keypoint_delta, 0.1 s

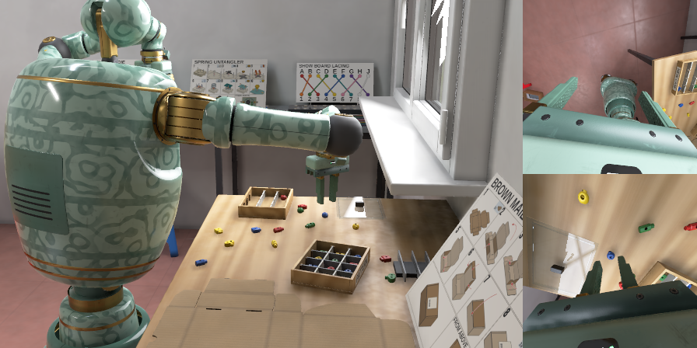R 172 516 1478, -1 100 0, -87 0 -49, 29. L -330 291 1756, 0 100 0, 85 0 -53, 110. Base. Camera 574, 0 29 96, 100 1 0

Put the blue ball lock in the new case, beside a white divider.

R499513502499499500499499500 L500500500 B500500500
